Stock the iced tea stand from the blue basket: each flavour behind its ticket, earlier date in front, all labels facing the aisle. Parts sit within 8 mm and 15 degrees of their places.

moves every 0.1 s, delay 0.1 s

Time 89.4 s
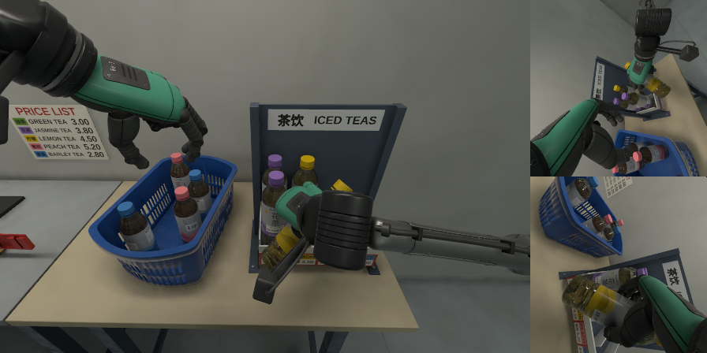C535 R515583326537583541440489579055t516511625i521582625m504580625r488579622l473580609e598555280 L466540318483592535410500456045t515483624i523423625m506423625r490460566l478461559e380515252 E500528

R474501497512489482500e471494519
R474502500513488483500e472494516
R475502501514488483500e474493514
R476503502515488484500e475494512
R478504502514489486500t498537491l500498500e478496509
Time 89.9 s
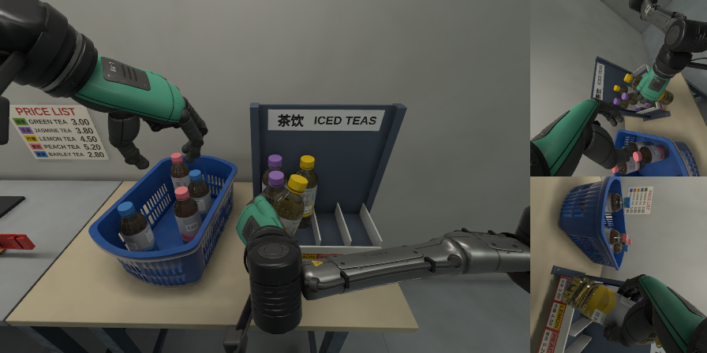C535 R503583326550556566422495563055t516511625i521582625m504580625r488579622l473579609e582553289 L466540318483592535410500456045t515483624i523423625m506423625r490460566l478461559e380515252 E500528

R481509502513490488500e481498507
R484514501511491490500
R488520501508493493500
R493525501505496496500
R497531500503498498500
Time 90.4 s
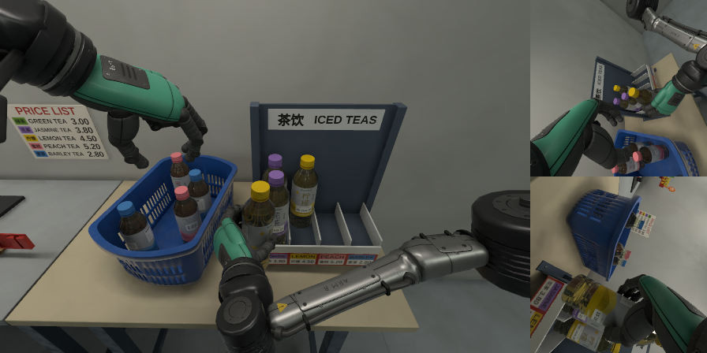C535 R493588327546529584413500549055t516511625i521581625m504580625r488579622l473579609e573552292 L466540318483592535410500456045t515483624i523423625m506423625r490460566l478461559e380515252 E500528

R499535499e493514497
R501536499e494514497
R500533499e494514496
R500529499e495514496
R500522499e496510497
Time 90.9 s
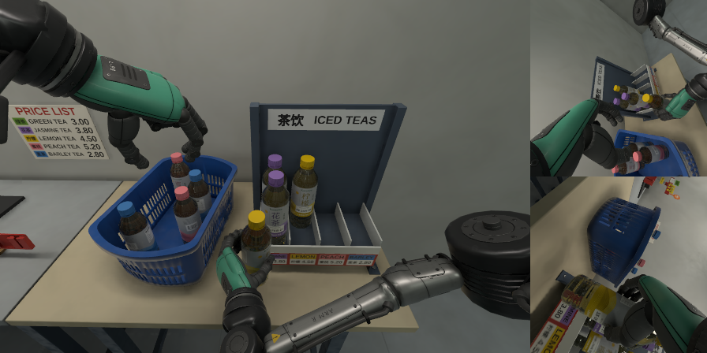C535 R492606328545526585412500547055t516511625i521581625m504580625r488579622l473579609e569560291 L466540318483592535410500456045t515483624i523423625m506423625r490460566l478461559e380515252 E500528

R501517499
R500509499
R500503499
Rt497537491m501490498l500498500
hold
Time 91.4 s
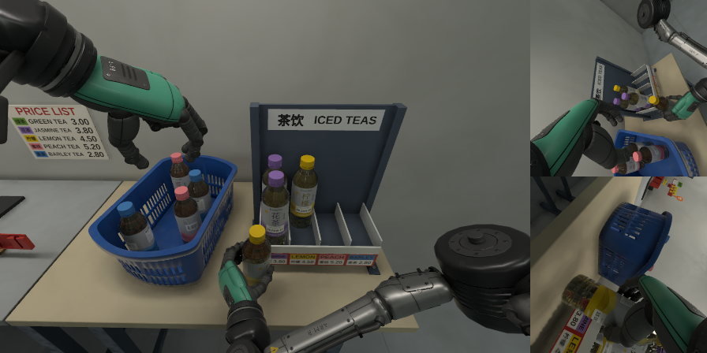C535 R492614327545526585412500547055t516511625i521581625m504580625r488579622l473579609e568564290 L466540318483592535410500456045t515483624i523423625m506423625r490460566l478461559e380515251 E500528

hold
R500502500499500499500
R499505500
R498508500498500499500
R498509500497500498500
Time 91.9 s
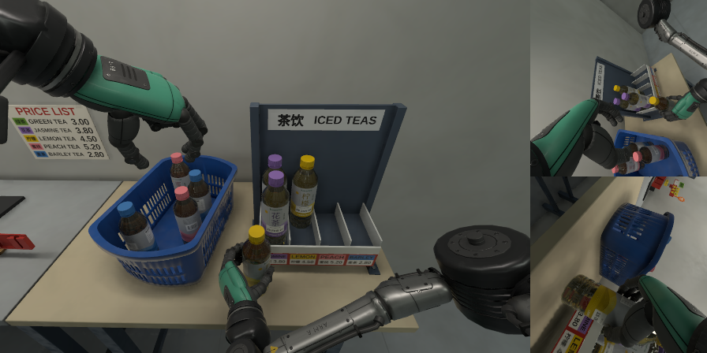C535 R492615328545526585412501547055t515511625i521581625m505580625r488579622l473579609e568564290 L466540318483592535410500456045t515483624i523423625m506423625r490460566l478461559e380515252 E500528

R499509500
R499508500499500499500
R500505499
R500503500t497528494i499484498m500492498r500496499
Rt499510500i500495500m500497500r500499500l500499500
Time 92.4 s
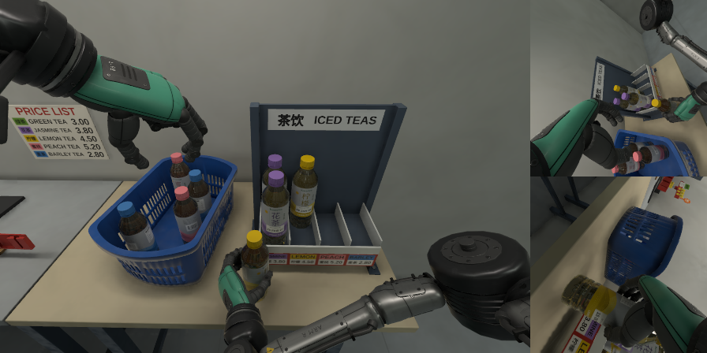C535 R491620328546528584412504547055t515511625i521581625m505580625r488579622l473579609e567566289 L466540318483592535410500456045t515483624i523423625m506423625r490460566l478461559e380515252 E500528

R500502499t501500500i500501500m500501500r500501500l500501500
Rt501500500i501502500m500502500r500502500l500502500
Rt501500500i500502500m500502500r500502500l500503500
R500500500t501500500i500502500m500502500r500503500l500503500
Rt501495500i500505500m500506500r500506500l500507500
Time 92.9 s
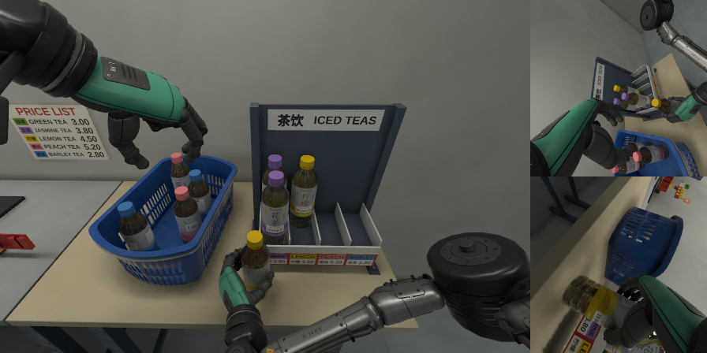C535 R491621328546528584412504547061t514507624i521584625m504582625r487581622l472581609e566567289 L466540318483592535410500456045t515483624i523423625m506423625r490460566l478461559e380515252 E500528

Rt501491500i500511500m500511500r500511500l500512498
Rt501487499i500514500m500515500r500515500l500514497
Rt500491500m500511500r500512500l500510497
Ri500504500
Rl500502499
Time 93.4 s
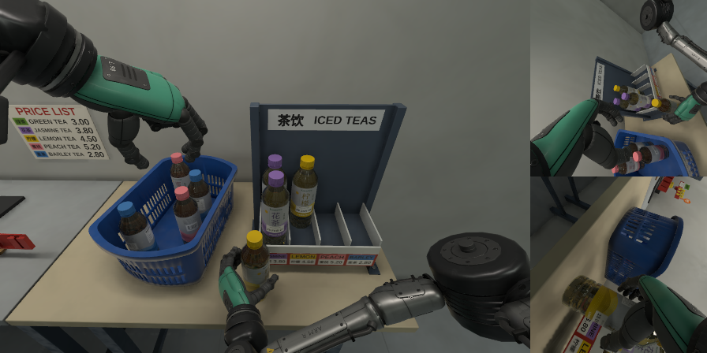C535 R491621328546528584412504547087t515495624i521598625m504597625r487597622l472597606e566567289 L466540318483592535410500456045t515483624i523423625m506423625r490460566l478461559e380515252 E500528

Rt500501500
hold
hold
R497497494
R494494488
R489490480
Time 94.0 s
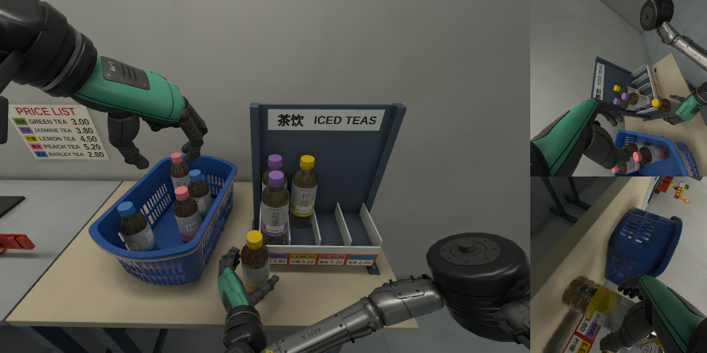C535 R491620326546528584412504547088t515495624i521598625m504599625r487599622l473597606e566567289 L466540318483592535410500456045t515483624i523423625m506423625r490460566l478461559e380515252 E500528

R486487476e492512495
R486482475e496519490
R488476478e499522488
R492467485e501513492
R494458491
